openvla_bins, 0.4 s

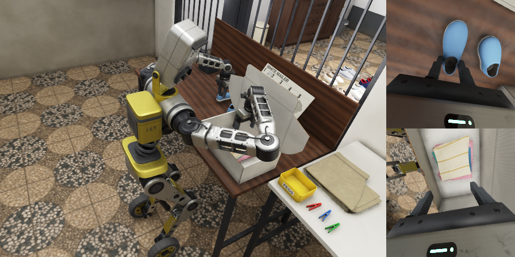R 245 -2 1318, -12 72 69, 86 -28 43, 90. L 189 -226 1810, -8 76 65, 52 58 -62, 38. Base. Camera 1824, 8 -76 -64

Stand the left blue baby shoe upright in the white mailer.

128 128 128 128 128 128 210 117 96 90 128 128 128 82 128 128 128
